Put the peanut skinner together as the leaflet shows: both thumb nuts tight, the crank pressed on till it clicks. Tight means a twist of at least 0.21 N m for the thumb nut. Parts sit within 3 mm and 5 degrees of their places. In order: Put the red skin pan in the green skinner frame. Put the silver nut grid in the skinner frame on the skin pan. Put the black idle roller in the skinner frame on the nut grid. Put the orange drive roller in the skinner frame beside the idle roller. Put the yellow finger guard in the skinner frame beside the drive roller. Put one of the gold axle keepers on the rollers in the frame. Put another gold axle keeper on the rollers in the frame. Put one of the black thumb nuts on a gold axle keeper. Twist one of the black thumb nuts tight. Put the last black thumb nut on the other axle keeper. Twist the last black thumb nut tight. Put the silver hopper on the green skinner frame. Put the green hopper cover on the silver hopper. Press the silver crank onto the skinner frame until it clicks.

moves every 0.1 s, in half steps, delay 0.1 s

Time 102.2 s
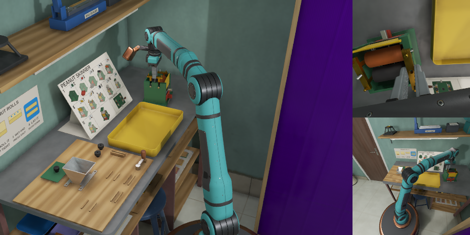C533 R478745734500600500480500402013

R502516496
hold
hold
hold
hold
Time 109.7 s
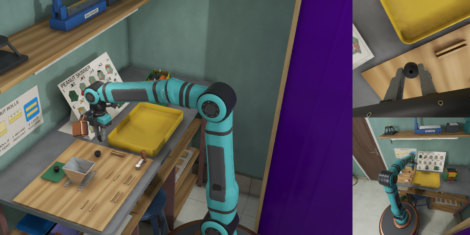C533 R421767627499600500583500445026

R551410595501486498500
R562432621500482500500
R575452641500478500500
R579464654501476498500
R583470660501476498500
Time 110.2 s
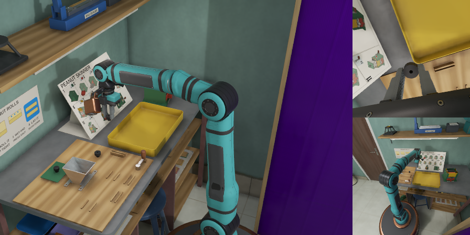C533 R430751647499600499589500454026

R584472663503476499500
R586472664503476499500
R586472664503476499500
R587472665503476499500
R586474667503476499500
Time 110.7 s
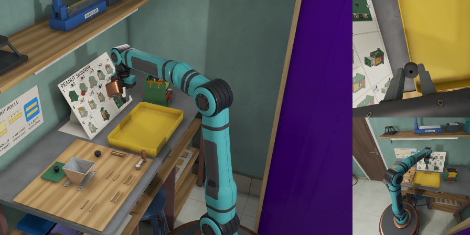C533 R445746679499600499595500469026

R587474665503476499500
R585474666503476499500
R586474664501476498500
R586474664501476498500
R585474666501476498500
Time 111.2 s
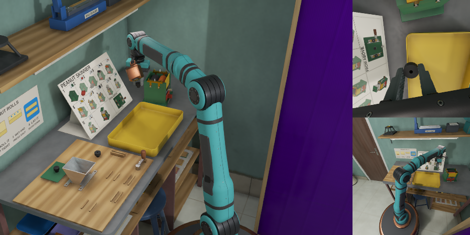C533 R460742710499600499599501485026

R585474666503476499500
R585474666503476499500
R585476661503476499500
R581480650503478499500
R573486635503480499500
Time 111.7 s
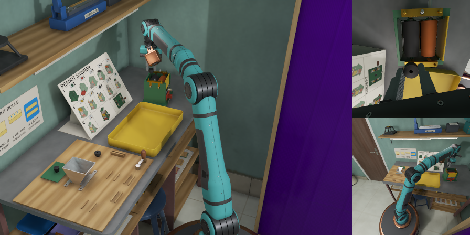C533 R474737742499600499600501501026

R559496610503484499500
R545506585501488498500
R530518556501492498500
R518524531
R509524513
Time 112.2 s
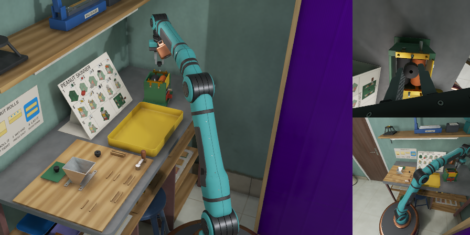C533 R483738761500600500599500510026

R504518504
hold
hold
hold
hold
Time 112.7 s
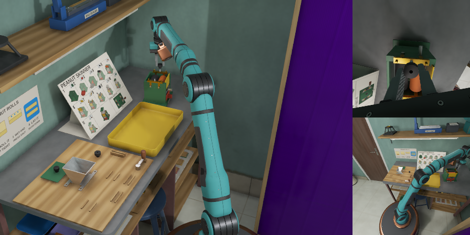C533 R484741762500600500599500511026

R502500496
R502502496
R501508498
R501514498
R501516498
R503516499
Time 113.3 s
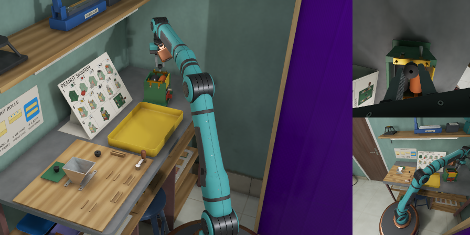C533 R484743762500600500599500511026

hold
hold
R502500496
hold
hold
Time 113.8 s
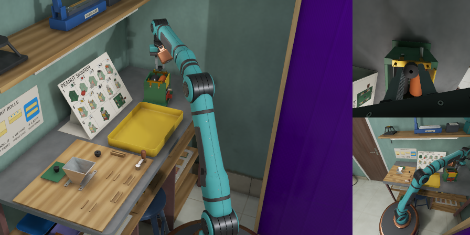C533 R484745762500600500599500511026

hold
R501498498
R501502498
R501504498
R501506498500508500500
R501504498500544500500
R501502498500590500500
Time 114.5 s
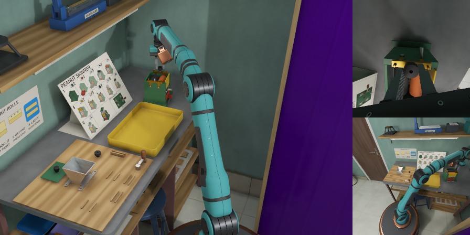C533 R484745762500600500599500510026

R501502498502626501500
R501502498502646501500
R501502498502652501500
R501502498499654502500
R501502498499656502500
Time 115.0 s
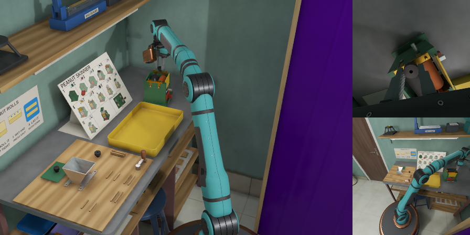C533 R484745762501600500581500441026

R501502498501656503500
R501502498502656501500
R501502498502656501500
R501502498500656500500
R502502496500656500500
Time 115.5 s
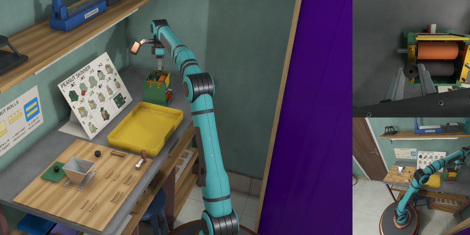C533 R484745762500600500492500400026

R502500496500656500500
R504500497500656500500
R504500497500656500500
R502500496501656498500
R502500496501656498500
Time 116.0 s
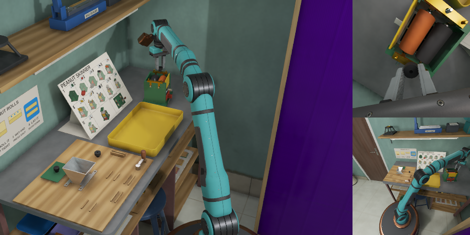C533 R484745763499600500407499464026

R503500495501656498500
R503500495500656500500
R503500495500656500500
R503500495498656499500
R503500495498656499500
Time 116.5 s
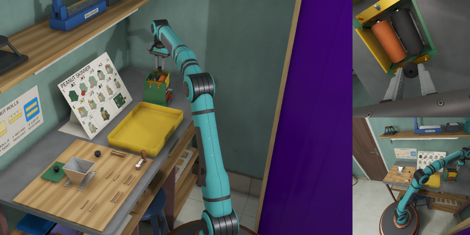C533 R484745763500600501415499552026

R501500494498656499500
R501500494500656500500
R500500496500654500500
R500500496499654502500
R500500496499656502500
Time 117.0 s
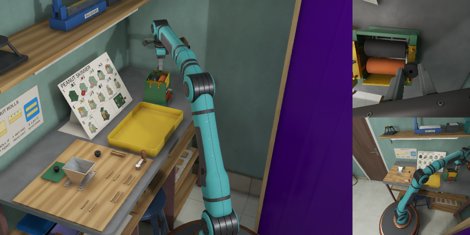C533 R484746762500600501500499600026

R500500496499656502500
R500500496499636502500
R500500496497592501500
hold
hold
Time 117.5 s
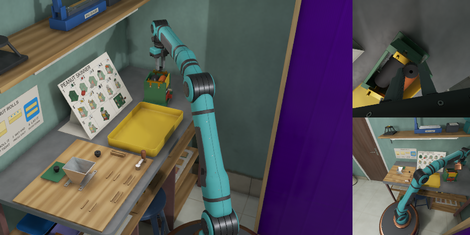C533 R484746762500600501580499560026

hold
hold
R500500496499502502500
hold
hold
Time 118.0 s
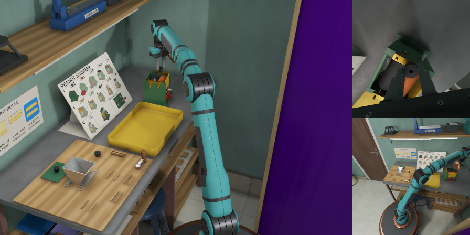C533 R484746762500600500585500553026

hold
R502500496499454502510
R501500498499410502500
R501500498500370500500
R501496498500352500500
R501496498500346500500
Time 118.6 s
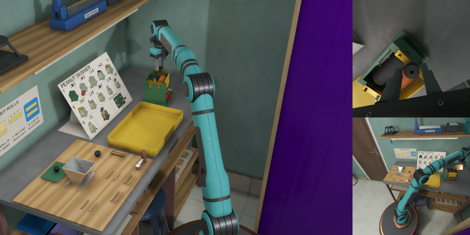C533 R484746762500600500562500578036

R502496496500344500500
R501496498502346501500
R504496497502346501500
R502496496502346501500
R504498497502344501500
